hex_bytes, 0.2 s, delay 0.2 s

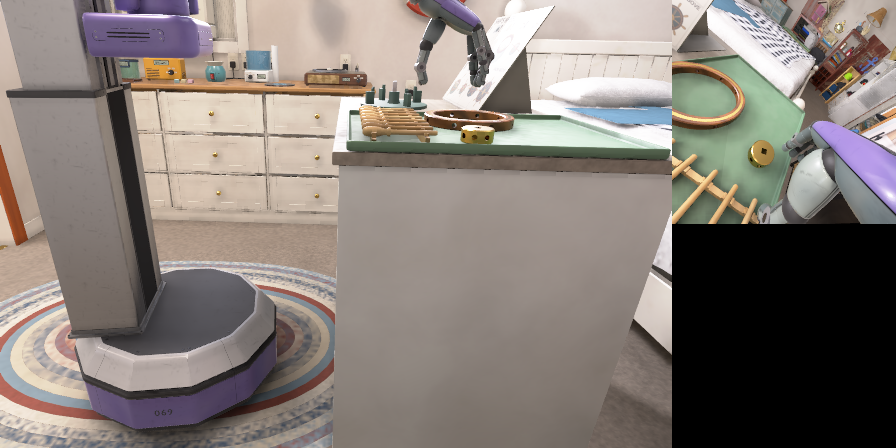R 196 41 754, -1 100 0, 100 1 -3, 74, tips 15 3 122, 21 92 122, 4 92 123, -12 93 120, -28 92 103. Base. Camera 1020, 1 39 92, 100 -2 0

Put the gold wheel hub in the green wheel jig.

8748F89108017FD80F341800800800800800800800800800800800800800800800800800800
